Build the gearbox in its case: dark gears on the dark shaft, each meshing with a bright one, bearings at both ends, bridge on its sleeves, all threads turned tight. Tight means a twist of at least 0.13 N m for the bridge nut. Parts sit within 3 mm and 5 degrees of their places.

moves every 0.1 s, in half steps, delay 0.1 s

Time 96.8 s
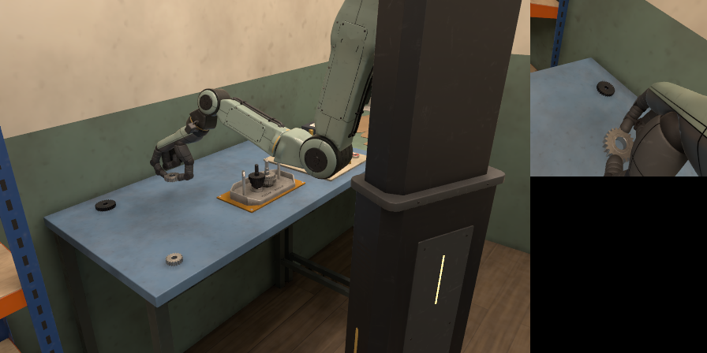C524 R436627534493599488410499544022t522528629i523582631m508554575r487552567e535591483

R598482547499510497500
R597484549499510497500
R599486550499510497500
R600490548499510497500
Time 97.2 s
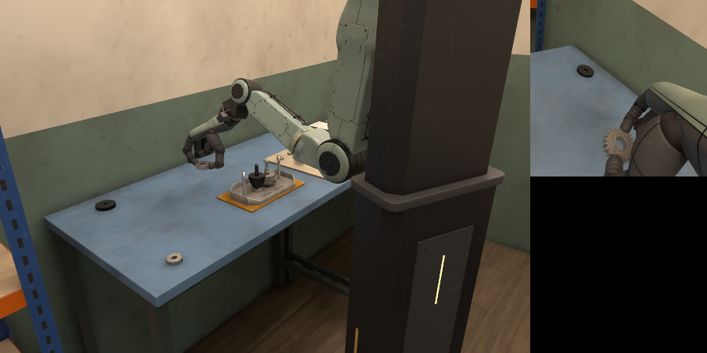C524 R454623543492599488413499550022t522528629i523582631m508554575r487552567e544593479

R600492548499510497500
R599494550501512498500
R599498550501512498500
R598502547499510497500
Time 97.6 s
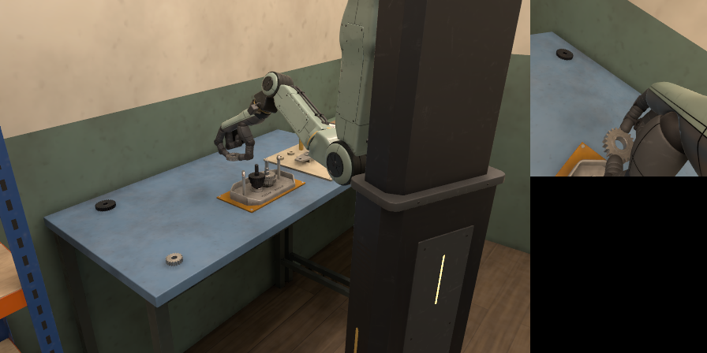C524 R479621555491599489418499558022t522528629i523582631m508554575r487552567e548593476

R593508544499510497500
R582514539499508497500
R559520530501506498500
R537522521
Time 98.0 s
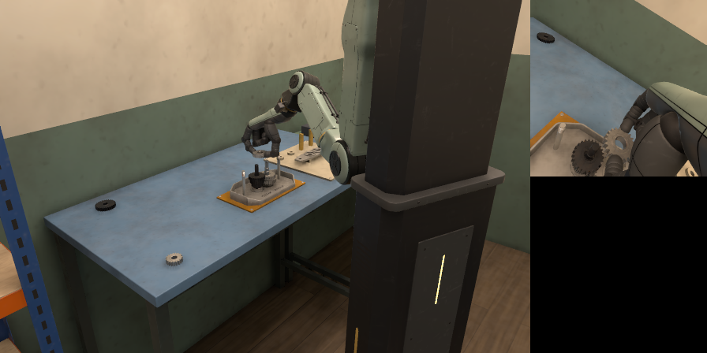C524 R497623564490599489422500563022t522528629i523582631m508554575r487552567e550593476

R518516509
hold
R502500501
hold
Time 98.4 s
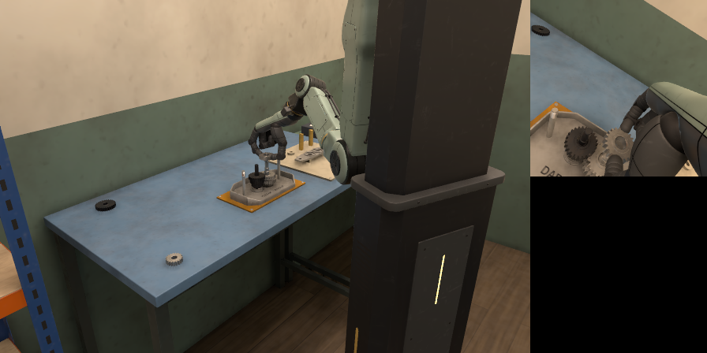C524 R501626566491599490423499563022t522528629i523582631m508554575r487552567e550593476

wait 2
R500504500
R500510500
R500516500
R500520500
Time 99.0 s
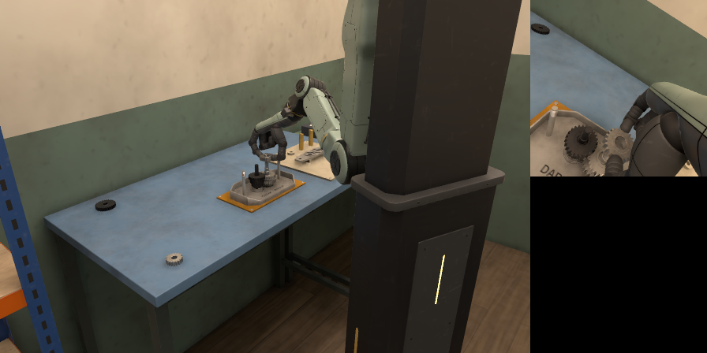C524 R501627566491599490423500563022t522528629i523582631m508554575r487552567e550593476

R500524500
R500528500
R500528500
R500526500
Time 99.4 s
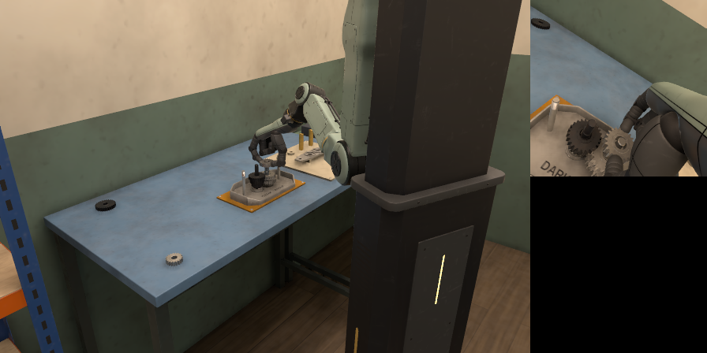C524 R501633566491599489423500563022t522528629i523582631m508554575r487552567e551593475

R501524498
R501520498
R500514500
R500510500
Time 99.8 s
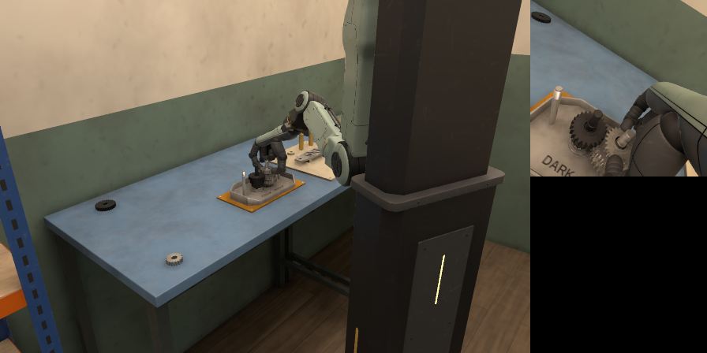C524 R501638566491599490423500563022t522528629i523582631m508554575r487552567e551593474

R500506500
hold
hold
Rt500506498i501492497
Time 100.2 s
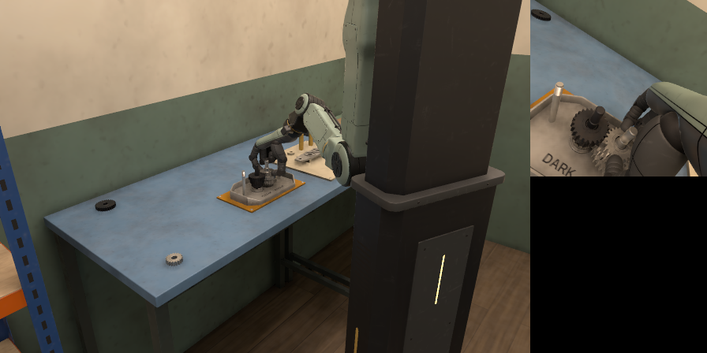C524 R501640566491599490423500563022t522528629i523582631m508554575r487552567e551593473

R500498500t500499500i500499500
R500496500i500501500
R500492500
R500474500t500499500
R498454499i500500499
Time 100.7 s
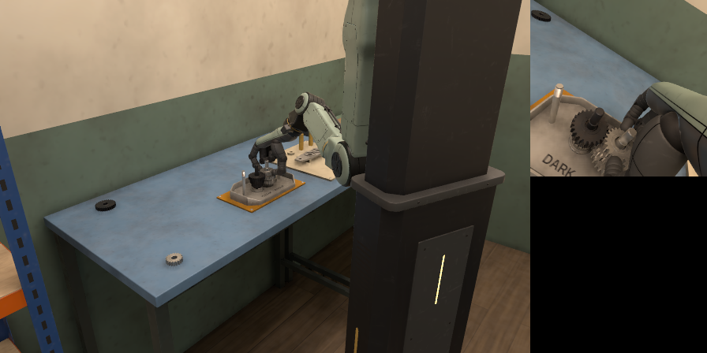C524 R501638566491599490423500563024t522526629i522585631m508554575r487552567e551593473

R488448497t499495501i499506500m500499503r500499503
R471454494498500499500t500497500i499506500m500499507r500498506
R445466489t500499499m500500507r500499506
R422478485m500500507r500499507
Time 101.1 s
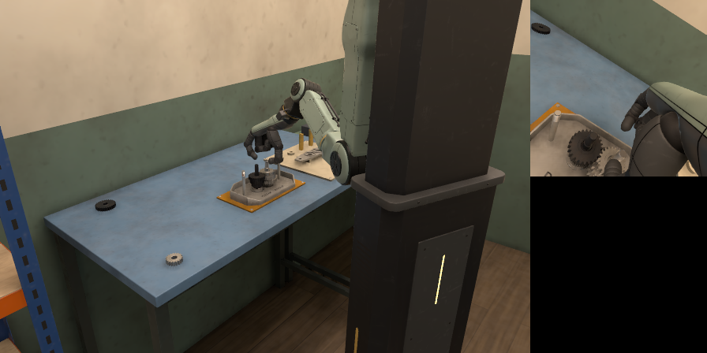C524 R496628565491599490423500564030t522522630i522589631m508553580r487551571e550593475

R408484481m500500507r500499506
R403488477m500499506r500498505
R402494476499502502500
R399496477r500499502
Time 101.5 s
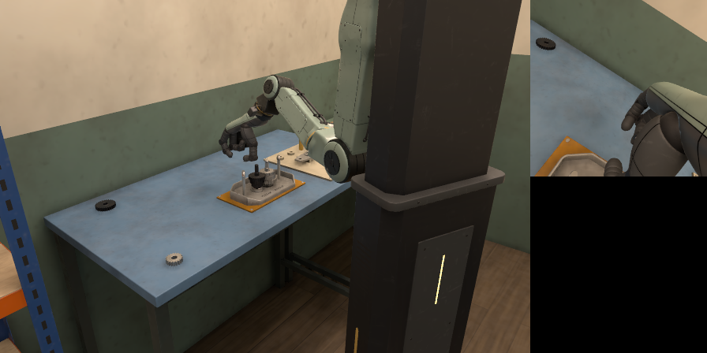C524 R476625561492599489423501564029t522523629i522590631m508552589r487549579e547593479

R399498477
R398500479
R401502478
R401504478502502501500
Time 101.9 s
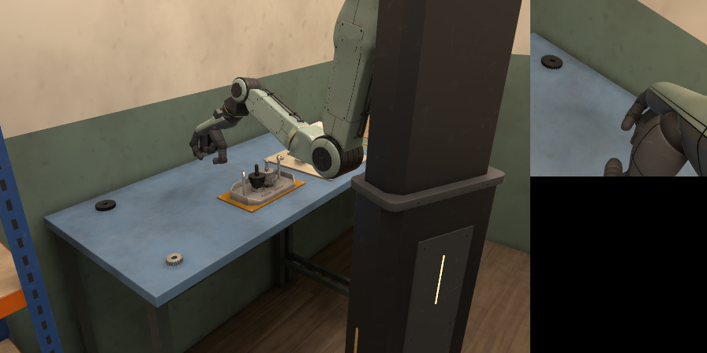C524 R454624556492599489423501564029t522523629i522590631m508552589r487548580e540592484

R401506478
R401506478
R400508480
R400510480
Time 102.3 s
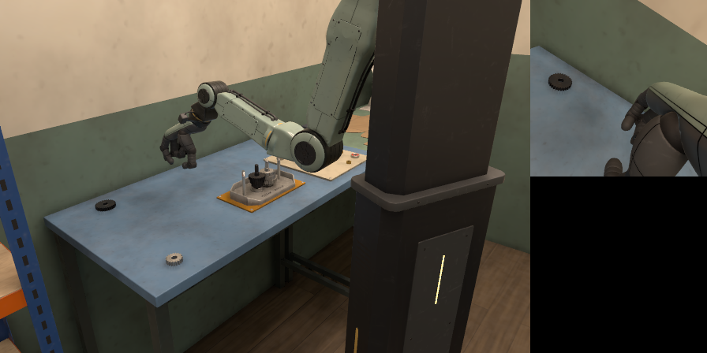C524 R434625551492599489424501565029t522523629i522590631m508552589r487548580e530589489

R401512478501502503500
R401514478
R401516478
R402518479
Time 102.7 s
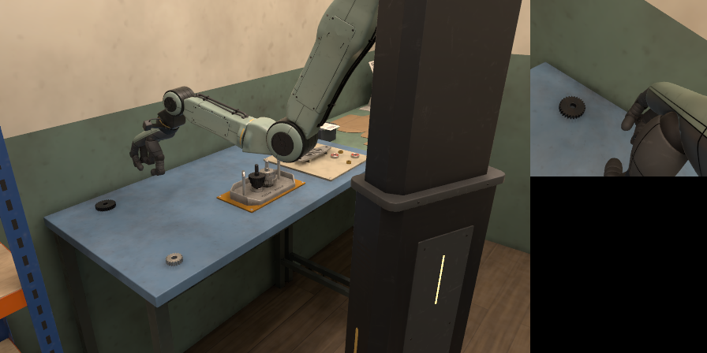C524 R412628547492599489424501566029t522523629i522590631m508552589r487548580e516584493

R404522480
R406528481
R421532483501502503500
R435534488
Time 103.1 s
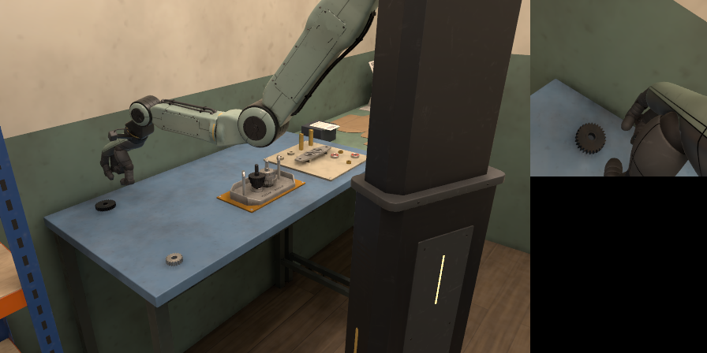C524 R388634541492599489425501566029t522523629i522590631m508552589r487548580e499575495

R454534490
R474534496
R491524499
R499510502
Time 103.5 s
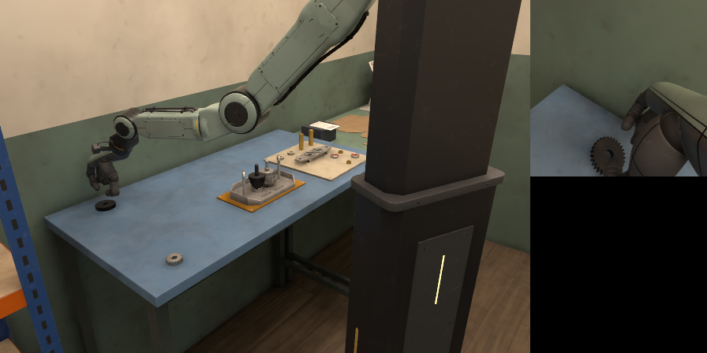C524 R379641539491599489425500566029t522523629i522590631m508552589r487548580e488567497

hold
hold
hold
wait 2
R501500503
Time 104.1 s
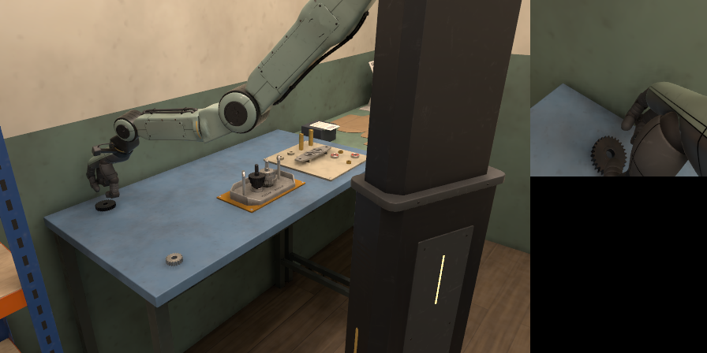C524 R379642539490599490425500566029t522523629i522590631m508552589r487548580e488567497

hold
hold
hold
R500512500t499496505i499503504
R499524502t496493511i498506510
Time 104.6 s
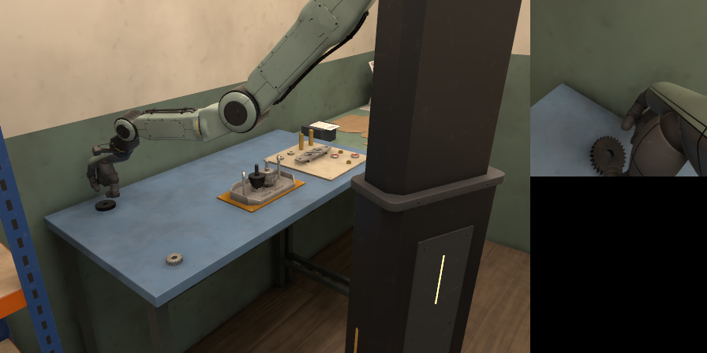C524 R379642540490599490425500566029t522523629i522590631m508552589r487548580e488567497

R499528502
R499526502t498497505
R500526500
R500520500t501500500
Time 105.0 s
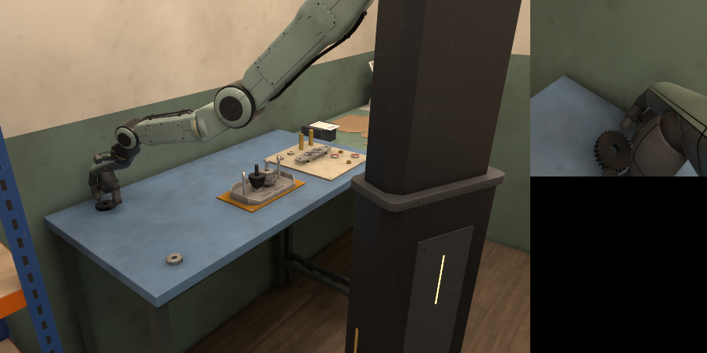C524 R379648540491599489425500566039t518516639i520596641m508552589r487548580e486565498

R503510499
hold
Rt501499501
hold
R501508498t501501497i500498497
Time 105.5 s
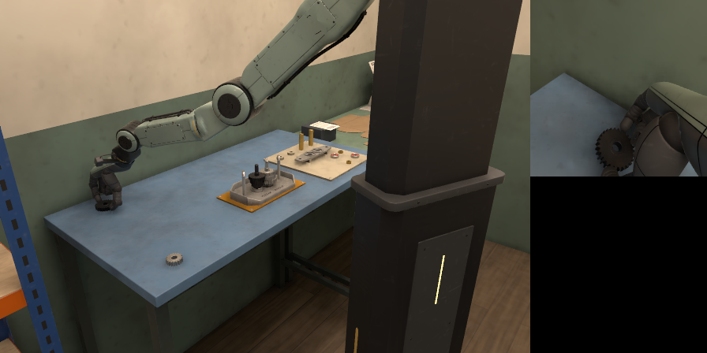C524 R379649540491599490425500566038t519517639i520596641m508552589r487548580e484563499

R499518497t502504491i502495491
R499524497t503508490i503492490
R498518499t502505494i502496494
Rt500501502i500499501
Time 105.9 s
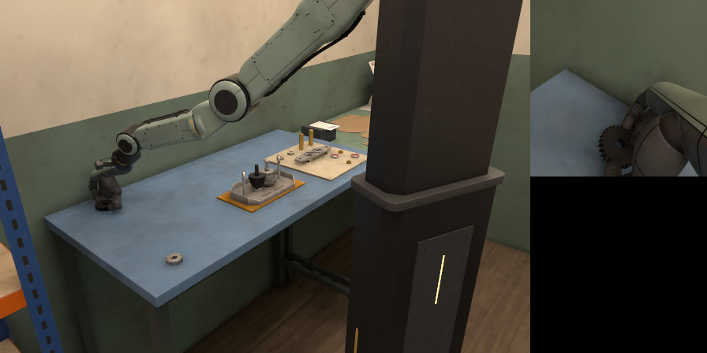C524 R379652540491599489425500566030t522522630i522591632m508552589r487548580e483561499

Rt499504503i500493501m500500497r500500497
R503506499t499510502i501488500m500500496r500500496
Rt500512500i502487498
Rt500512497i502487495m500500496r500500496
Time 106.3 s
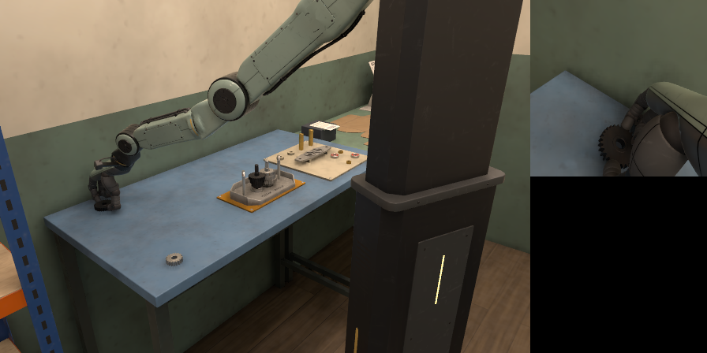C524 R378652540490599490425500566030t522522632i521591634m508552587r487548577e482560500

Rm500500496
Rm500500496r500500497
Rm500500496r500501497
R503506499
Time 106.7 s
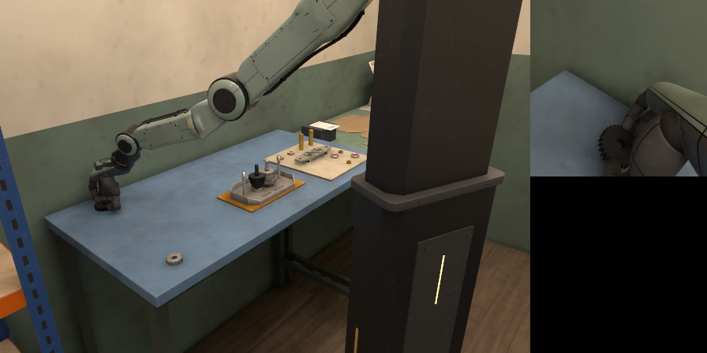C524 R378652540491599489425500566030t522522631i522590632m508552581r487548573e482560500

R503500499i502488497m500500496r500501497
R503492499
R504480500500500500500m500501497r500501497
R504466500
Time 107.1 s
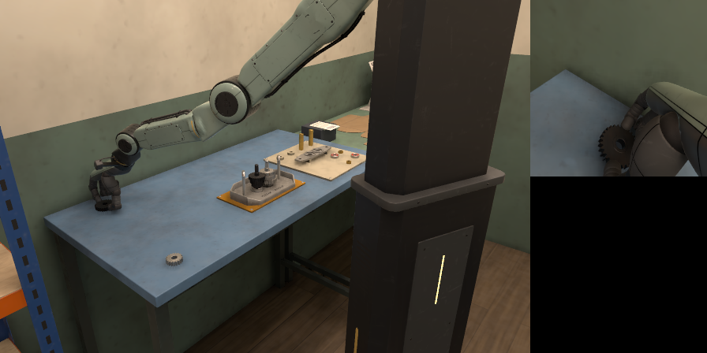C524 R379651540491599489425500566030t521522632i522590633m508553577r487550570e483562499

R512458503500496500500
R523454505500492500500m500501500r499502499
R536454506500490500500
R548454506500488500500
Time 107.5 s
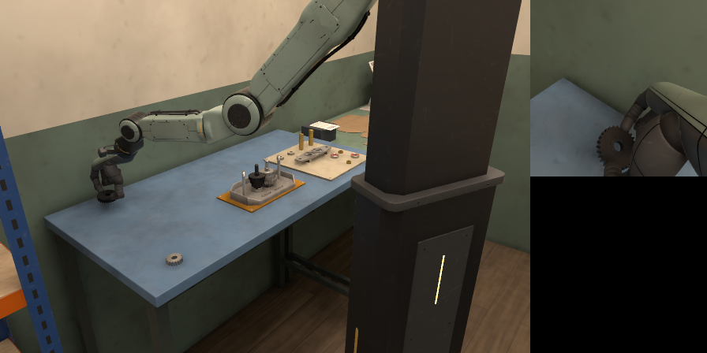C524 R382643540491599490423500564029t521523632i522588632m508554576r486551568e490569497

R559456508498488499500
R566460511498486499500t501512496
R571466511498486499500i501490497
R573470512498486499500
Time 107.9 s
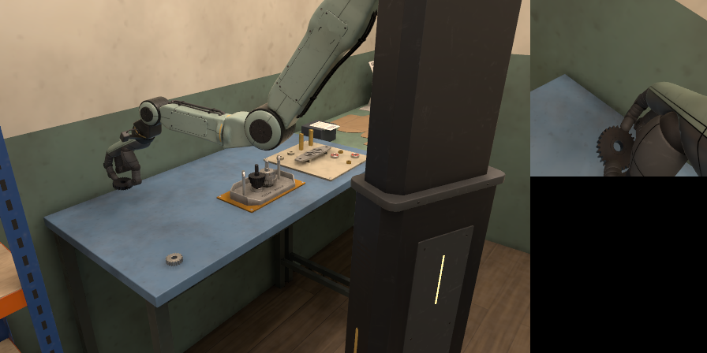C524 R396633542492599489417499556029t521523632i522588632m508554576r486552567e503578496

R574472513498486499500
R575476512498486499500
R575478512498486499500
R575480512499486497500
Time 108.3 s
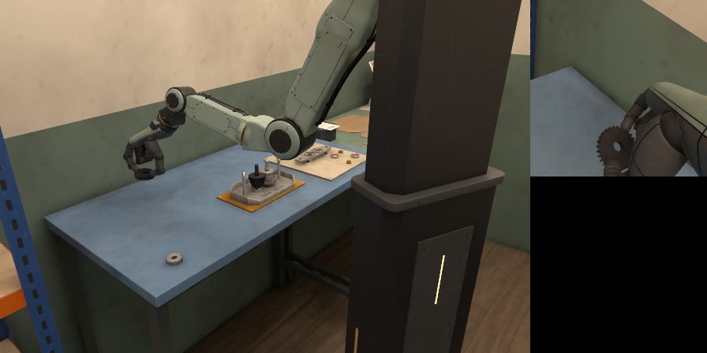C524 R412627545493599488412499547029t521523632i522588632m508554576r486552567e515584495

R577482513499486497500
R577484513498486499500
R577484513498486499500
R579486514498486499500
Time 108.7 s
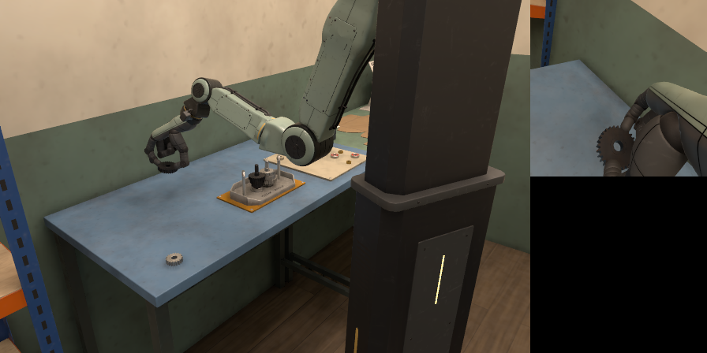C524 R429623547494599487407499537029t521523632i522588632m508554576r486552567e525587493

R579488514498486499500
R577490513498486499500
R577490513499486497500
R579492514499486497500
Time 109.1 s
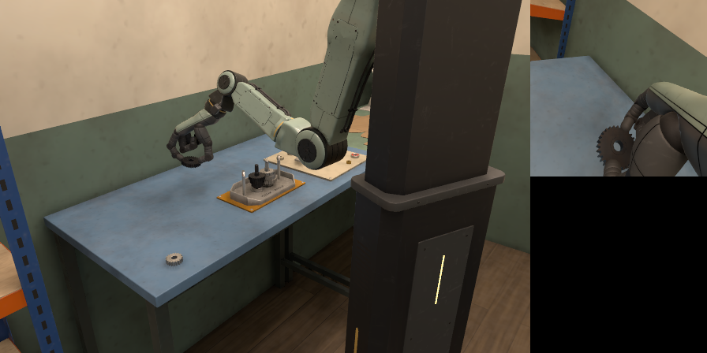C524 R447621550495599487404499528029t521523632i522588632m508554576r486552567e533589492

R579492514498486499500
R579494514498486499500
R579496514499486497500
R579498514499486497500
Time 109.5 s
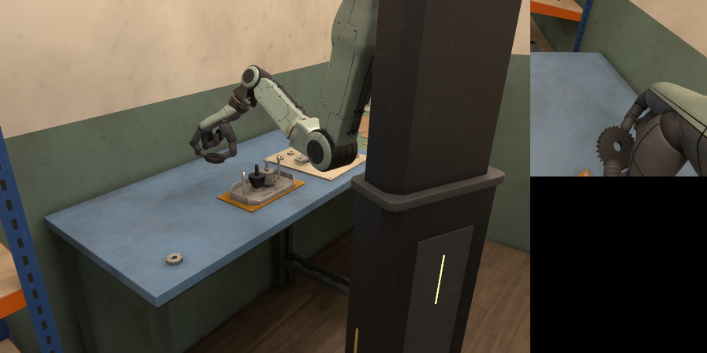C524 R462619552497599487402499519029t521523632i522588632m508554576r486552567e539591491

R577502513498486499500
R575504512498486499500
R568504512499488497500
R559506511499490497500
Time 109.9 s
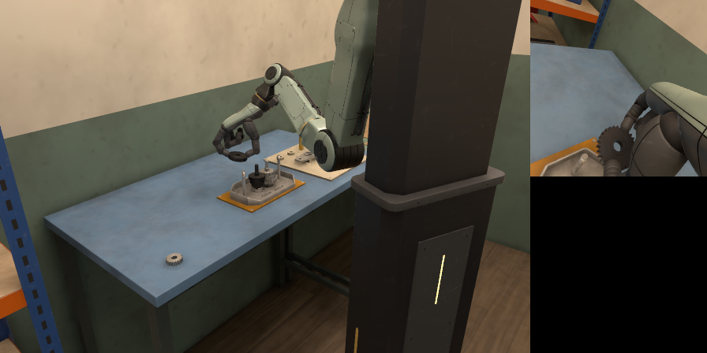C524 R481620555498599486400499507029t521523632i522588632m508554576r486552567e543591491

R550510510499490497500
R541512507498492499500
R527514505
R520516503
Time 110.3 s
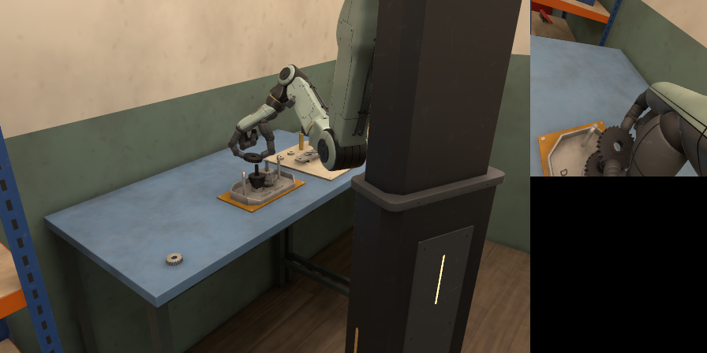C524 R491622557499599486400499501029t521523632i522588632m508554576r486552567e545591491

R509510501501500498500
hold
hold
hold
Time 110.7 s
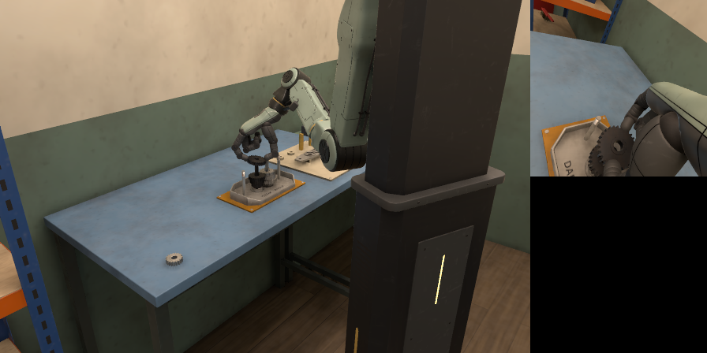C524 R493624557500599486400500501029t521523632i522588632m508554576r486552567e546591490

hold
R499502502499500490500
R497504501499500483500
R494504501498500480500
R496506502500500481500
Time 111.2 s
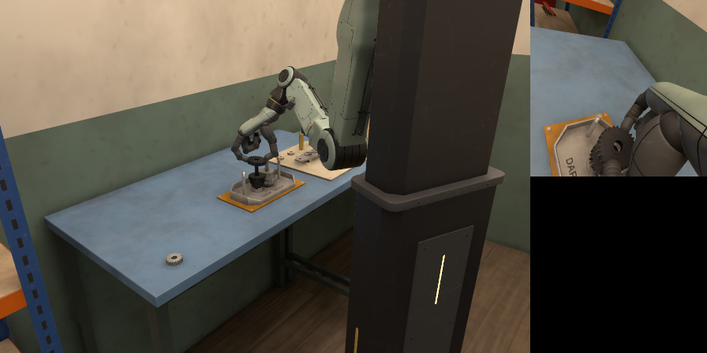C524 R493625557507599486400507501029t521523632i522588632m508554576r486552567e545591492

R497514501500500488500
R500520500
R501522498
R501524498
